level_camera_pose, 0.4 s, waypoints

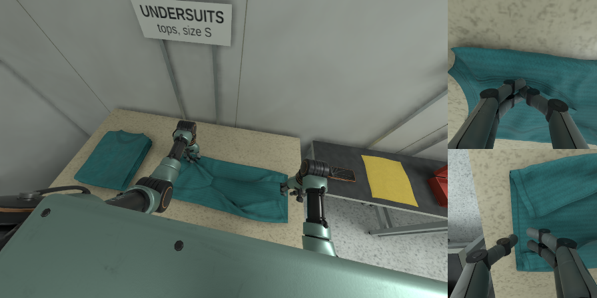R 305 739 226, -4 100 -5, -98 -3 20, 13, tips 0 -16 145, 12 15 146, -12 15 146. L -170 772 420, -3 99 -13, 98 0 -20, 0, tips 0 3 145, 12 -3 147, -12 -2 146. Base. Head 12 57. Camera 817, 0 84 54, 100 0 0
R576685307496600495402497520013t500500500i500500500m500500500 L457693355497599487598500480000t500500500i500500500m500500500 B500500500 E500500

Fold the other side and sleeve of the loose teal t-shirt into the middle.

R576685307496600495402497520014 L458693356497599487598500480014t500512501i500489500m500488501
